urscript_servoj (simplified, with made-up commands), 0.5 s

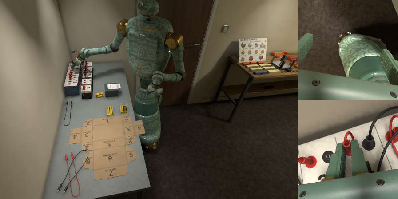R joints -15 32 29 98 28 -69 56, 341 -647 145, 44 -56 -71, -78 -63 1, 11. L joints -14 15 -9 132 55 -127 63, 283 237 121, 19 0 -98, 0 -100 1, 110. Torso joints 479. Base. Camera 1256 755 1036, -67 -38 -64, -53 84 6
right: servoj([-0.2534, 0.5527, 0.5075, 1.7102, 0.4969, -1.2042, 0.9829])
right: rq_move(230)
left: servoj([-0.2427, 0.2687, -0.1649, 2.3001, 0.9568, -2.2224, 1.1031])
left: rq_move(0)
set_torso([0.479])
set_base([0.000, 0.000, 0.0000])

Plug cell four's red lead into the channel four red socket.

right: servoj([-0.2470, 0.5485, 0.4949, 1.6809, 0.4783, -1.1729, 0.9761])
right: rq_move(255)
left: servoj([-0.2409, 0.2671, -0.1663, 2.2995, 0.9566, -2.2253, 1.1047])
